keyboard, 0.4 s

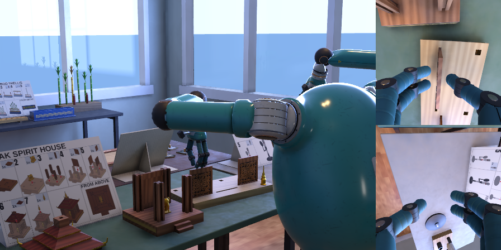R 506 312 2009, -9 93 37, -62 -34 71, 35, tips 0 -26 146, 12 26 146, -12 25 146. L 27 474 1765, -1 100 -1, -57 0 82, 22, tips 0 20 145, 12 -19 146, -12 -19 147. Camera 638, 0 18 98, 100 1 0

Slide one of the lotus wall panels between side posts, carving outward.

L> a1 f24 w1 x9 thumb 0 -4 0 index 0 4 0 middle 0 4 0
